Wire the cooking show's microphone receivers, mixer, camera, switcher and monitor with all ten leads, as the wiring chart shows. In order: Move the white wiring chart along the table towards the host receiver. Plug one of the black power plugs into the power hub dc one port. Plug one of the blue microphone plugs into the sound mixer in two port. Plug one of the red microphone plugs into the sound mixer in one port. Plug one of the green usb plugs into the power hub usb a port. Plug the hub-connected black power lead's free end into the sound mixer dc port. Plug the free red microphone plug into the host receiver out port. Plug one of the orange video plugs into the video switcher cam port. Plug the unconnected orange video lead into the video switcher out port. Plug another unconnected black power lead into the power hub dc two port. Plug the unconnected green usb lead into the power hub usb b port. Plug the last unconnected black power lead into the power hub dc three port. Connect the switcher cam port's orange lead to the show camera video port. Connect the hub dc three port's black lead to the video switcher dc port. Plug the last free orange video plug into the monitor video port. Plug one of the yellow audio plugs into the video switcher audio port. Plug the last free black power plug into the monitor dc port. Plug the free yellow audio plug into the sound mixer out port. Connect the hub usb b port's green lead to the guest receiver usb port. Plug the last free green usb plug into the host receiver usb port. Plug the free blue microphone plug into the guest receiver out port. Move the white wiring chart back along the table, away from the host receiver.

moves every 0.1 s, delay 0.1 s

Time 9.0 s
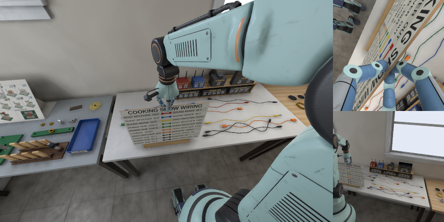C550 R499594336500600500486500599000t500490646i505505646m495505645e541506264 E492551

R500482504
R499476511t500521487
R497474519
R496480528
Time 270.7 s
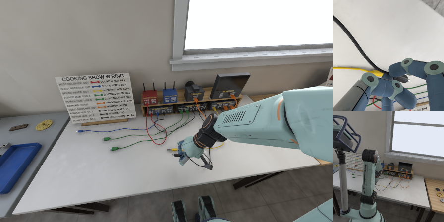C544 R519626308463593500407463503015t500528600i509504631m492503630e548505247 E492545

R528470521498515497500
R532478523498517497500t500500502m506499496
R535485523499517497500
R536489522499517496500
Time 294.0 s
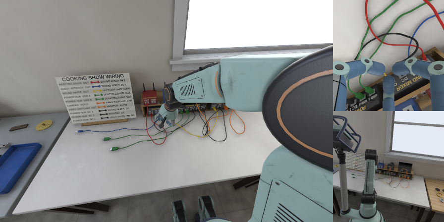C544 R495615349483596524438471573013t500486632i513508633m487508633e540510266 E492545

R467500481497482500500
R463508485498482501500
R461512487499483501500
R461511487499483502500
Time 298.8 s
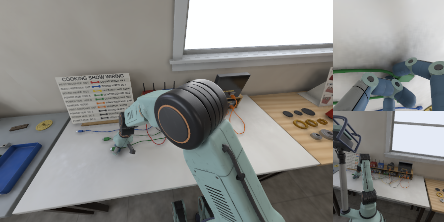C544 R434646325461592493410460483022t500528601i513508632m488508632e509532286 E492545

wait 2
R500500500
hold
R499500500t500500501
R496499499
R493499499t500500502
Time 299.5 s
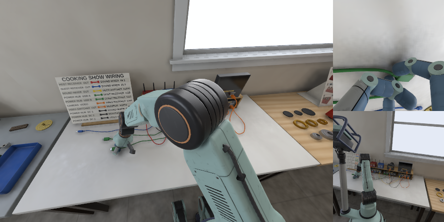C544 R433646325461592493410460483022t500528600i513508632m488508632e509532286 E492545

R496499499t500500502
hold
R500500500t500500498
R500500500
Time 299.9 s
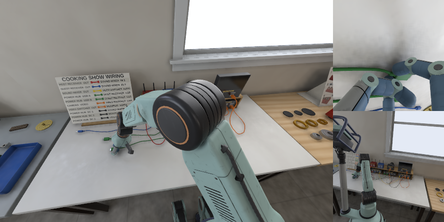C544 R432646324461592493410460483022t500528600i513508632m488508632e508533286 E492545

hold
Ri494496501m506496501
Ri492495496m508495496
Rt500500501i491495495m509495495
Ri490495492m510495492
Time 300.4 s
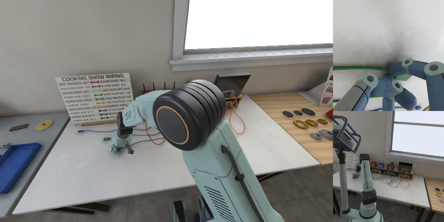C544 R432646324461592493410460483015t500528599i509504632m491504632e508532286 E492545

Rt500500502i489496491m511496491
Rt500500502i488498491m512497491
Ri488500492m511499492
Rt500500498
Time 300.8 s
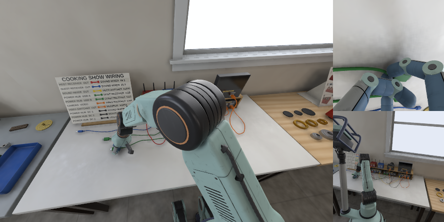C544 R432646324461592493410460483014t500528602i508501630m492502630e508532286 E492545

hold
hold
R503488499500501500500
R507475497500503499500
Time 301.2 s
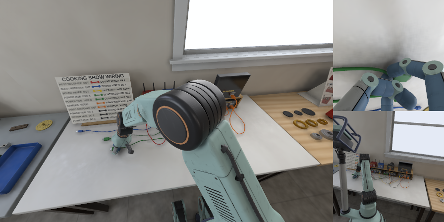C544 R432644324461592493410461484014t500528599i508502630m492502630e509531285 E492545

R520468492499507498500
R532469487498511497500
R540473486498514496500
R543477486499516496500
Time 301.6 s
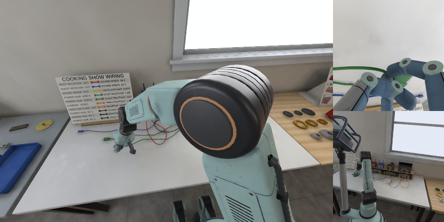C544 R445631320464593497407464499014t500528599i508502630m492502630e520520276 E492545

R543481490499517496500
R542483495498518495500
R540486499498518495500
R539487502499518496500
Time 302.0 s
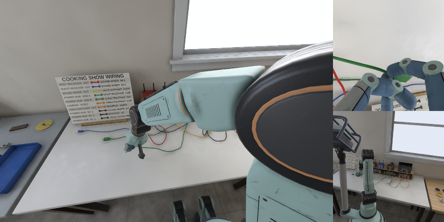C544 R463623317469595505408469524014t500528599i508502630m492502630e533511266 E492545

R538488504500519497500
R537489505500519497500
R536489506500518497500
R534490507500518498500
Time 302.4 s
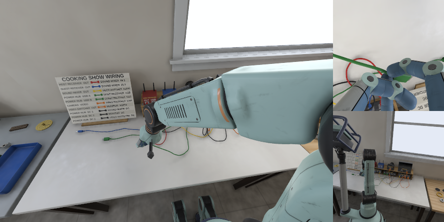C544 R479618319475596513417472549014t500528599i508502630m492502630e542507258 E492545

R534490508501519498500
R534491509501519498500
R532491512501518499500
R530492514502518499500
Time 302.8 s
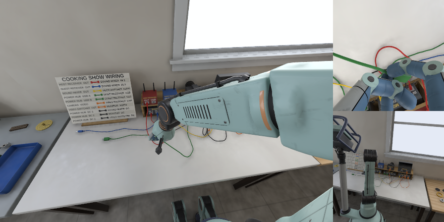C544 R494614323481596520434472569013t500528599i508502630m492502630e548505251 E492545

R529492518502519499500
R527492522502519500500
R524493528503518501500
R520495533503517501500
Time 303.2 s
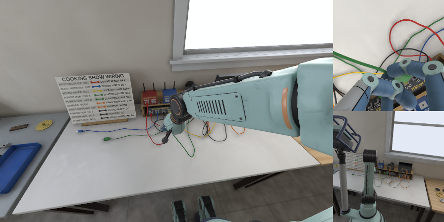C544 R506610333487595527456470584014t500528599i508502630m492502630e548505249 E492545

R514497542503517501500
R508499549503516501500
R502501552503513501500
R499502552503512501500
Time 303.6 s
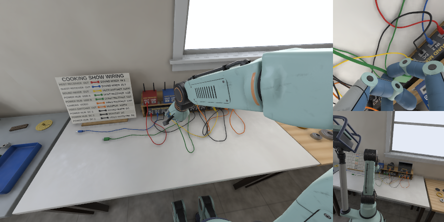C544 R511610353492594533477466591013t500528599i508502630m492502630e544508261 E492545

R499504551503510501500
R501507547503507501500
R503508537502504500500
R503507525
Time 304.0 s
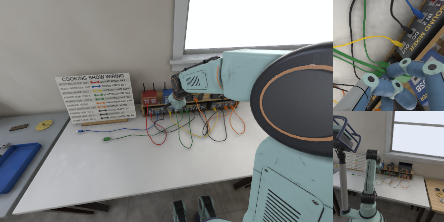C544 R512612373495593536488464592013t500528599i508502630m492502630e539515276 E492545

R501504513
hold
R500500500501500500500
hold
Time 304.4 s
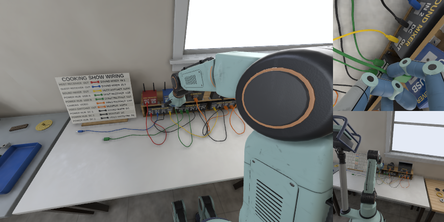C544 R512613376495593537488463592014t500528599i508502630m492502630e539516279 E492545

hold
R499501502499500498500
R498502504498500495500
R499503505
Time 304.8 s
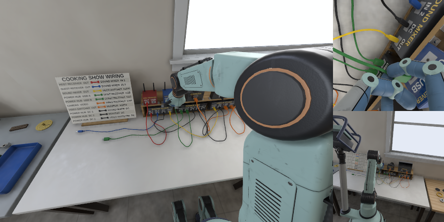C544 R512614377499593536487465593013t500528599i508502630m492502630e538517280 E492545

R501502505
R502502505
R501502505
R500501504
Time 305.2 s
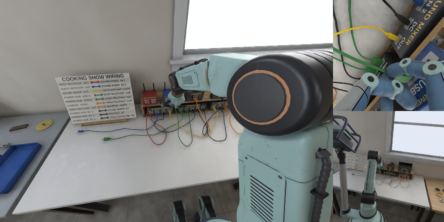C544 R512615379499594535487465593013t500528599i508502630m492502630e537519282 E492545

R500500503
hold
hold
R499500504
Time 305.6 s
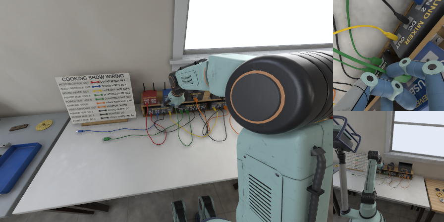C544 R512615380499594535487465593013t500528599i508501629m492501630e537519283 E492545

R499499507501500500500
R499500508502500500500
R498500509
R498500510502500500500
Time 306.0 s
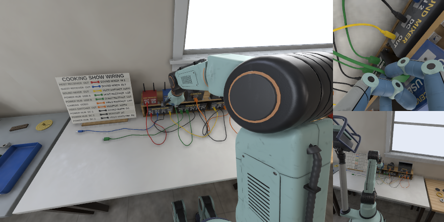C544 R512615382500593537487464592014t500528599i508498628m491498628e537520284 E492545

R498500512
R498500512502500501500
R499501511t500500501
R499500510i493504498m507504498
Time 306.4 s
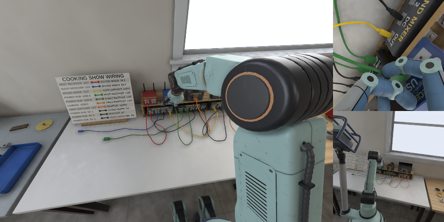C544 R512615385499592539487461591016t500528599i508495626m492495626e537521286 E492545

R499500508501500500500t500500502
R500500503t500500502m507505499
R501500498
R501501494
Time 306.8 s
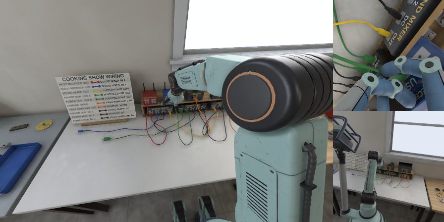C544 R512615384499592540487460591015t500528602i509495627m492495627e537520284 E492545

R501501492
R501501493t500500497
Rt500500498i492499495
Rm508498495
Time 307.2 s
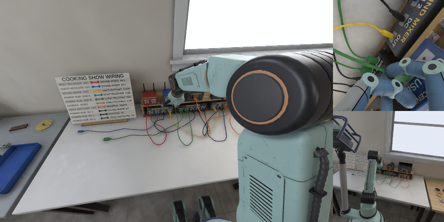C544 R512615381499592540487461591014t500528600i508501630m492501630e537519282 E492545

Ri492499495m508498495
Rt500490514i502504503m498504503
R501500497t500463531i505507504m495507504
R501499495t500465527i505508503m494508503
R500499496t500473517i505507502m495506502
